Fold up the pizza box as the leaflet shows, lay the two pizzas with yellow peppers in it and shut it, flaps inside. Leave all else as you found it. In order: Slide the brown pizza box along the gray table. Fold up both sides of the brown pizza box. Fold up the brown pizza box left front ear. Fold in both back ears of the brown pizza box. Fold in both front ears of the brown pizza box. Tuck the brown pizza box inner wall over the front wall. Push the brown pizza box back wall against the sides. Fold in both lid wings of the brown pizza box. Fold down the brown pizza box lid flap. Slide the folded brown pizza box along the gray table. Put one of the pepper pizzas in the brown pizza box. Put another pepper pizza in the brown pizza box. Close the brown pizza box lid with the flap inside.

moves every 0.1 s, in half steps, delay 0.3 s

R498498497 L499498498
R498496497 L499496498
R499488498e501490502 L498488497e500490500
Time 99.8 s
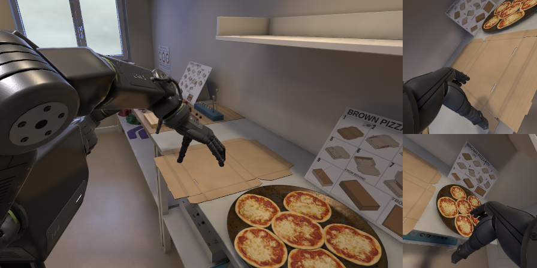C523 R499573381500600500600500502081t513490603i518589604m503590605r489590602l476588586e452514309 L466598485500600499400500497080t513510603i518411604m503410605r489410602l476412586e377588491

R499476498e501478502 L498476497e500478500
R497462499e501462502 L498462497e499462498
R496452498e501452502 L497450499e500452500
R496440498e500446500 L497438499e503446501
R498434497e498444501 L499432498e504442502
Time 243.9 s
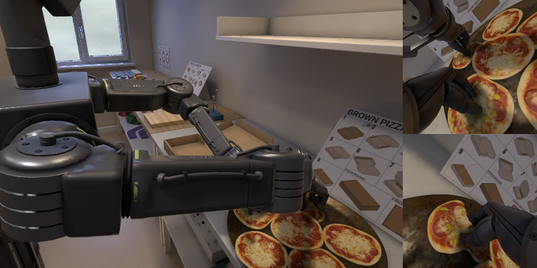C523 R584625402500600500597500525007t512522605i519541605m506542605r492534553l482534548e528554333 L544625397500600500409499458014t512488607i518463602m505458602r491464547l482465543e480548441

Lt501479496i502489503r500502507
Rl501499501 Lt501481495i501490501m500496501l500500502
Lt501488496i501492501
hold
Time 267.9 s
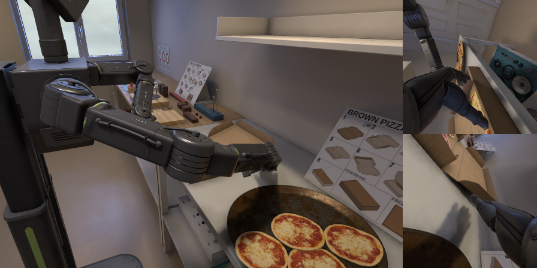C523 R562622437542590514498486599024t546587562i523619583m504629586r485622581l466604570e492561364 L475612460558578523454508589080t513511603i520411604m505410605r492466555l482468550e429547538

R490544540500490500500 L498540501e503524491
R485518558500484500500 L498530501e501520494
R484504566500480500500
R494494557509482499500 L501516502502498503500m504502501
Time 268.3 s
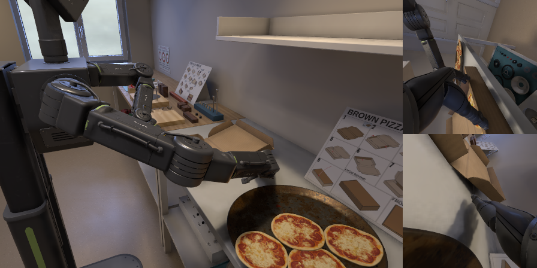C523 R562631439541590514497486599024t546587562i523619583m504629586r485622581l466604570e492565367 L475616460558578523454508589080t513511603i520411604m505410605r492466555l482468550e429550538

R508484538521488498500
R516464521529492497500 Lm507504502
R516444513534496497500m500501499 Lm508505503
R509426511532496498500e498496487
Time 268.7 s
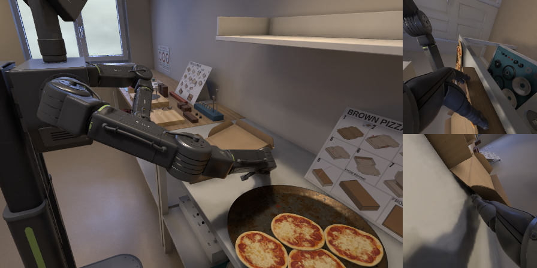C523 R560631450540589521487483598024t546587562i523619583m504629586r485622581l466604570e492569377 L475618460559578522454510588080t513511603i520411604m499407604r492466555l482468550e428552538

R498414508526492500500m500501498e504482473 L501510502m509505503
R484406501517486503500e509468463 Lm510505503
R468404495507480507500i500502497m500499500e510458457 Lm510506503
R449412488501472512500 Lm511506503
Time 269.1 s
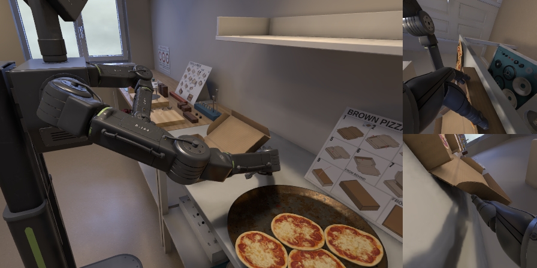C523 R562622453540584538483466592024t547587562i523619583m504629586r485622581l466604570e491572378 L475618460559578521454510588080t513511603i520411604m499409604r492466555l482468550e428552538

R431422483497468517500 Lm511506502
R428444478493468519500i500503495 Lm511507502
R432468478492474520500i501504494 Lm511507502
R440486478492478520500i501504494 Lm511507502
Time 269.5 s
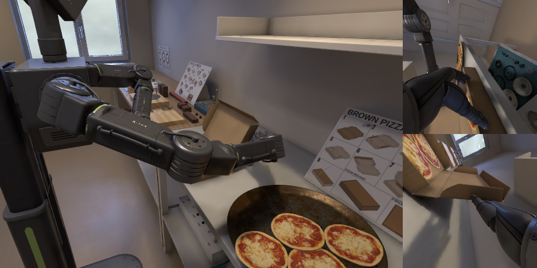C523 R555604452529583547472461587024t547587563i522618585m504628585r485622581l466604570e493564369 L475617460560577521455511588080t513511603i520411604m502409605r492466555l482468550e428552538

R443492480493482519500i502504494 Lm511508502
R436496473488482522500i502503494e496484472
R425504466482484527500i502503494e494480466
R421510461472486530500i502503494e496474469 Lt499500500
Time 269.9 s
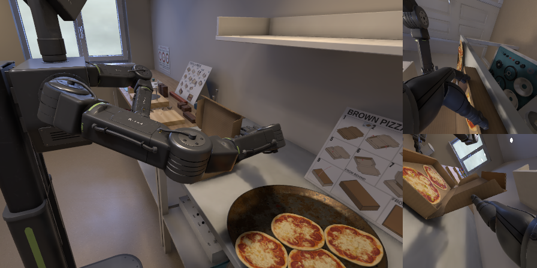C523 R544600448514588546464461585024t547587562i521619584m504628585r485622581l466604570e492561364 L475617460560577521455512588080t513511603i520411604m504409605r492466555l482468550e427552538

R426516460468488531500i503503493 Lm510509503
R434518462465492530500i503503492
R439522466464496529500i503501495
R445520467464498529500i504502495 Lm509510503
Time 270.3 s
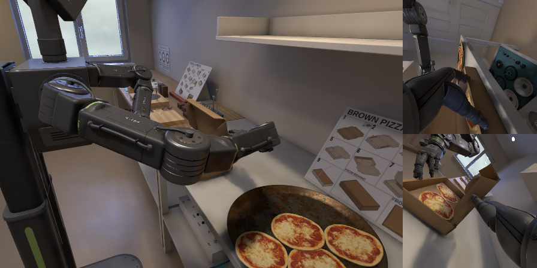C523 R531601442497593536463465586025t547587562i521620582m504628585r485622581l466604570e491558359 L475617460560577521454512588080t513511603i520411604m505409605r492466555l482468550e427552538

R449516469464500529500i504501498
R449510474464504529500i505500500 L503516501518496505500
R449502481463508527500i505499502 L503512501529494505500
R442496503464516519500i505498504m501501500e502476496 L501508497539490505500
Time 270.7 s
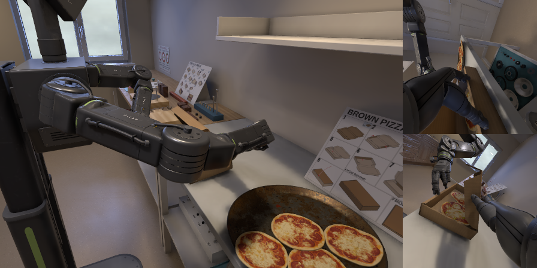C523 R520604436480597516466478591026t547587562i521624573m504628585r485622581l466604570e491555356 L475617460560577520455512588080t513511603i520411604m506409605r492466555l482468550e427553539

R431490534467524508500i504497505m503499503e506470501 L501506497546488508500m509510502
R420490565471530495500i503497506e507464503 L502506499547488512500
R419492585476534489500i499498505m503498503e511464512 L499506503544490519500m509501502
R439494567486528490500t500501499i498498504m502498503e509476513 L497506502532494520500m510500501
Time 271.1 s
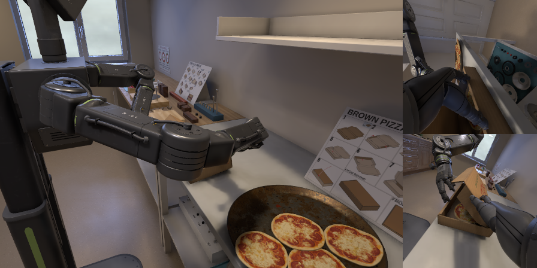C523 R512605432466594499476492597031t548585565i524625573m501633580r485623581l466604570e491553355 L475615459560573531452502588080t513511603i520411604m505416606r492466555l482468550e431551535

R463496539494516494500t500501500i498499502 Lm511500501
Ri498497503m502497503 L499514506512498511500m511500501
Rt500500501i498498503 L497514507m511499501
Ri498498503 Lm512498500
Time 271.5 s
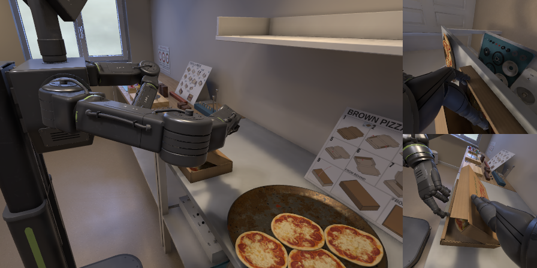C523 R499603444469595492493506600026t547588562i524622579m504630585r485623581l466604570e492547356 L475614459555569548448483584080t512511603i520411604m504415606r492466555l482468550e440546525

Rt501499500i498498503 Lm512497500
R494510516498502497500t498500500i499497503 L499514506508498509500m512496500
R488522532496506493500t499500500i499498502 L498512504513498513500m513496500
R484532542493510490500t500501500i500498502 L498512504516498513500m513495500
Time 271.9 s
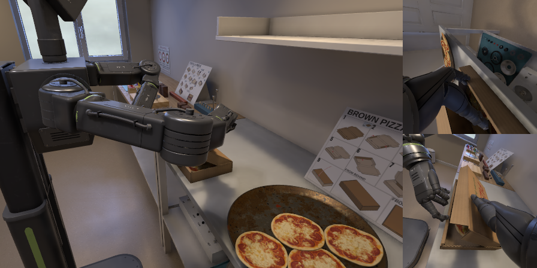C523 R499603445469595493495506600025t547587562i522621581m504628586r485623581l466604570e492547356 L475613459554569549448482583080t512511603i520411604m505414606r492466555l482468550e441545524

R488534539492512488500t501500500m500499500 L498512504516498513500m513494499
R490528525493510490500 L499512506513500513500m514494499
R492524513i501500500m499499501 L500512507512504511500m514493499
R494518502m498500500 L502514511511516509500m514493499
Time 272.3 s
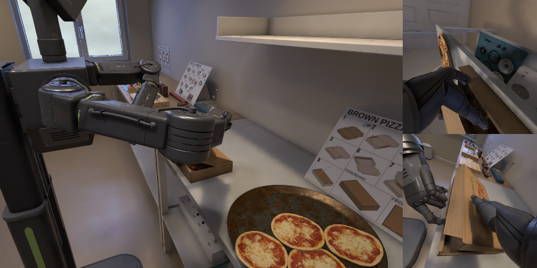C523 R497607449472596492499508600024t547587562i521619582m505628586r485623581l466604570e493547359 L475613459552568552448477582080t512511603i520411604m504414606r492466555l482468550e442544523

L507514514510530508500m514492498
R497508499i500501499m498499501 L509516518507540507500m514491498e481468529
R498506501m498499501 L510518519504544507500m514490498
R498508501m498500501 L510518519501538504500m512490498
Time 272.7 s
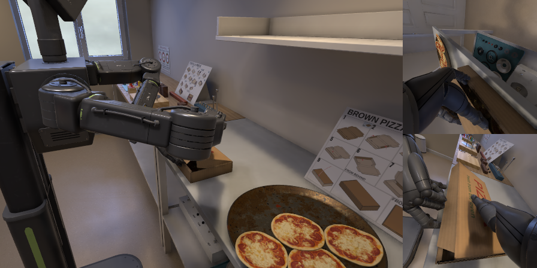C523 R496611452475597491503510599024t547587562i522619583m505629585r485623581l466604570e494547362 L475612459553567552452473584080t512511603i520411604m505414606r492466555l482468550e443542522

R497510499i501500500m499498503 L508518516498528504500m512490498
R496514498498500501500m500497505 L506520513494516502500m512489498
R496516498m501496505r500499500 L502522511489506502500t496500500m512489498
R496518498m502495506 L500524507488496501500t494500499m511488497
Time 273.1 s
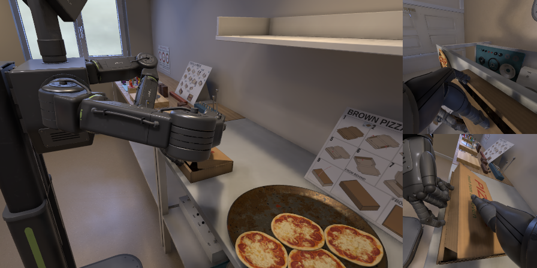C523 R496611452476597492503510599026t547587562i522621581m502631583r485623581l466604570e494548362 L477613460564567537473474593080t515511603i520411604m507413605r492466555l482468550e438538528

R496520498m502496505 L496524505488490501500t493501499
R496520498m502496505r500499500 L498522504494490502500t492502499m511487497
Rm502497503r500501498
Rm502497503 L503516501505498504500t492502499m511488497
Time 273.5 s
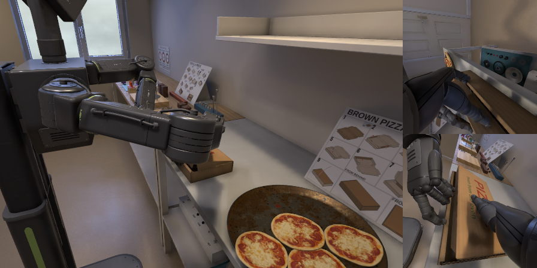C523 R495613452476597493504509600025t547587562i523620581m502629585r485621583l466604570e494549362 L477614461566569529474486595080t516509604i520411604m507412605r492466555l482468550e432543535

Lt491502498
Rm503498502r499501497 Lt491502498m511488497
Rr499501497 Lt491502498
R501506497492498496500m503498501r499501497e505486511 L502506499505494504500t490501498
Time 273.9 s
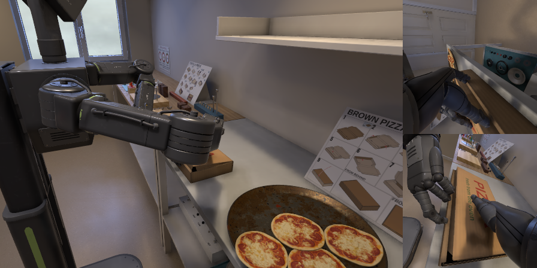C523 R495615452476597493504509600025t547587562i523620582m502629586r485621583l466604570e494550362 L477615461566569529470489595080t516510604i520411604m506411605r492466555l482468550e431546536

R501506497489498488500m503498501r500502496 L498496497499484503500t492501499m510488497
R499508498487496487500m503498501r500502495 L489482491494480502500t492501499
R499510498489498491500m502499499r499504494 L477472487490484499500t501500500
R496512498491498497500m500500498r500502496 L471464485489488495500t505499501m494506502e497504502
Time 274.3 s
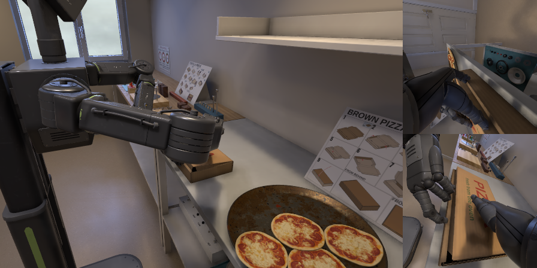C523 R495615451477597492504509599024t547587562i523620582m503628587r485621583l466604570e494549362 L477614461566569530468490594080t510511602i520411604m507410605r492466555l482468550e431546536

R497512499492500498500m499501497r500499501 L471466488487492492500t507499501m492510503e493502507
R500510500m498501497 L481476493489494495500m492510502e493502507
R501506502494500502500m498502496r500498503 L491488497m495506501
R501500502m497502495 L497496499
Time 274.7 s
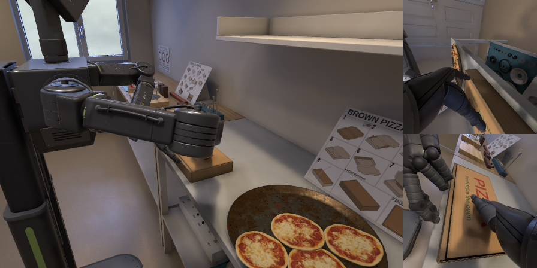C523 R495616451482598487504514599025t547587562i523620582m506629586r485624578l466604570e495547364 L474610459563571532459496591080t509511602i520411604m512402604r492466555l482468550e431548536

R501496502m497502496r500501500
R501492502m496503494r500499501
R500490500m496503494r500499502
R498486501m496503493r500499501
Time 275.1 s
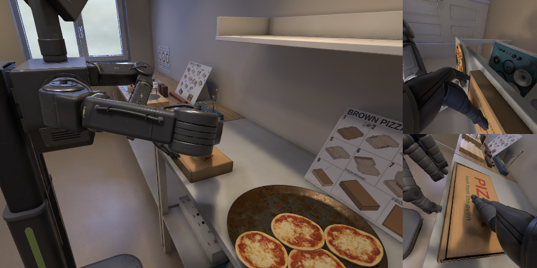C523 R496617451482597485504516599025t547587562i523620582m506630584r485622581l466604570e495547365 L472608459564571530458500591080t513511603i520411604m505410605r492466555l482468550e430549537

R498484501m499502497
R501476502m501499501
R504468502m502496505r500499500
R505470504m501496506r500499500
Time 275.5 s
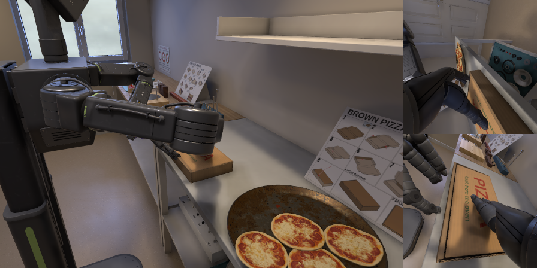C523 R496615452482597484504517598027t547587562i523620582m502633580r485621583l466604570e495546365 L472608459564571530458500591080t513511603i520411604m505410605r492466555l482468550e430549537

Rr500499500
Rr500504495
Rm500499500
R497498499m500499500
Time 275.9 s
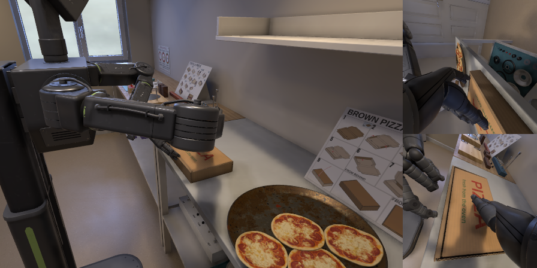C523 R497610452482597484504517598025t547587562i523620582m504630585r486617588l466604570e495544365 L472608459564571530458500591080t513511603i520411604m505410605r492466555l482468550e430549537

hold
hold
Rr500499500 L497500499
R498500497r499502497 L496500498
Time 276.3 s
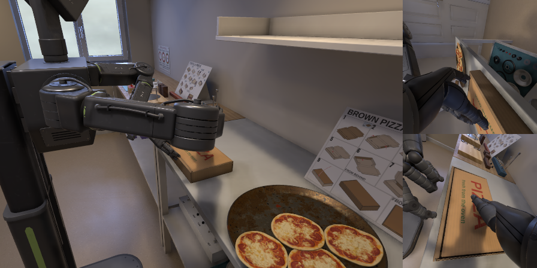C523 R497610452482597484504517598024t547587562i523620582m503628586r486619585l466604570e495544365 L472608459564571530458500591080t513511603i520411604m505410605r492466555l482468550e430549537

hold
hold
hold
R499478498505498497500r500503496 L494468530494494509500
R498456497510498493500 L489438563488490518500
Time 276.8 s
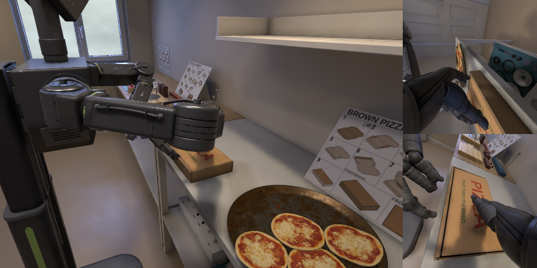C523 R497610452482597484504517598024t547587562i523620582m503628585r485619586l466604570e495544365 L472608459564571530458500591080t513511603i520411604m505410605r492466555l482468550e430549536

R500440493513498491500 L483430598483486525500
R501438487513500491500 L479444617483484528500e375410576
R508442480513500491500 L478464630484482530500e361422568
R514446474515498490500 L478476637484482530500e358434551
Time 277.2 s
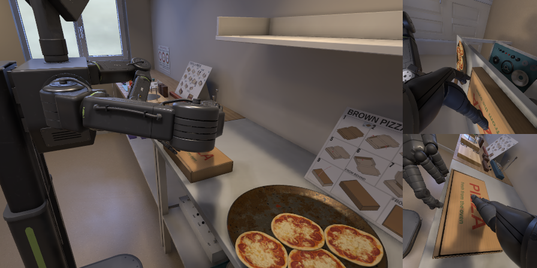C523 R498606451484598487503514599024t547587562i523620582m503628585r485619585l466604570e495543363 L471602465558576529454501589080t513511603i520411604m505410605r492466555l482468550e426544541

R522460464515498490500 L478484637481482529500e358460539
R526470459513498491500 L481488630482484527500e370480528
R518484466508500494500 L486492591486488519500e415496516
hold
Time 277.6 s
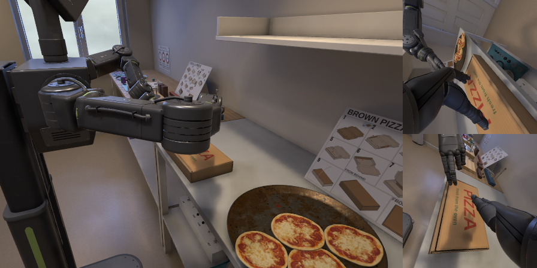C523 R499596448489599496503505600024t547587562i523620582m503628585r485619585l466604570e492541356 L467597487541587526446500584080t513511603i520411604m505410605r492466555l482468550e404530553

hold
hold
L498500501
hold
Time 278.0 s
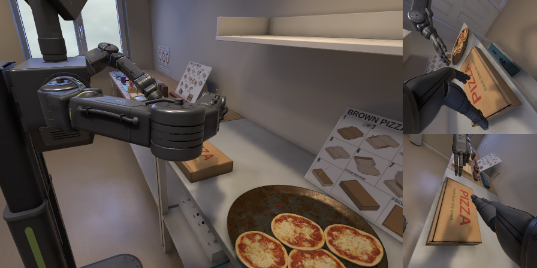C523 R502593444493600501503500600024t547587562i523620582m503628585r485619585l466604570e489540349 L464595501531593522441501581080t513511603i520411604m505410605r492466555l482468550e386528557

hold
hold
hold
hold
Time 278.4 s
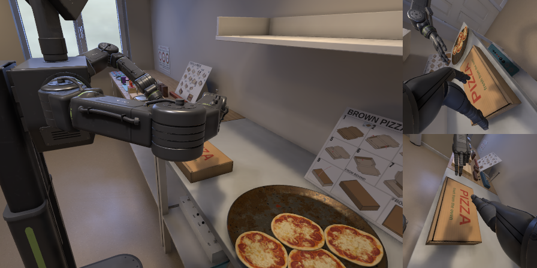C523 R502593444493600500503500600024t547587562i523620582m503628585r485619585l466604570e489540349 L464596501530593522441500581080t513511603i520411604m505410605r492466555l482468550e386528557

hold
hold
hold
hold
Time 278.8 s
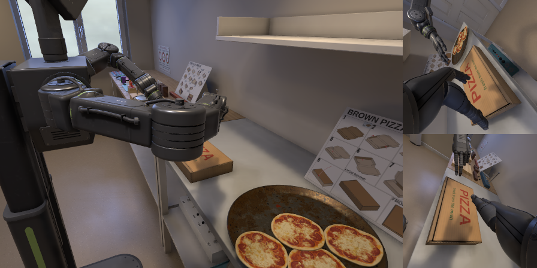C523 R503593444493600500503500600024t547587562i523620582m503628585r485619585l466604570e489540349 L465596501530593522441500581080t513511603i520411604m505410605r492466555l482468550e386528557

hold
hold
hold
hold
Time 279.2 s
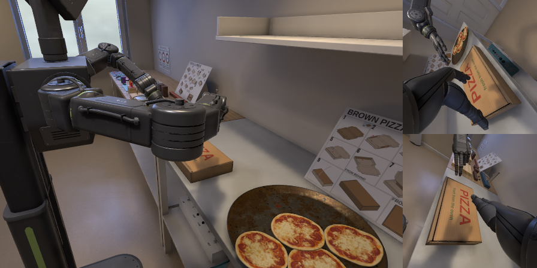C523 R503593444493600500503500600024t547587562i523620582m503628585r485619585l466604570e489540349 L464596501530593522441500581080t513511603i520411604m505410605r492466555l482468550e386528557

done
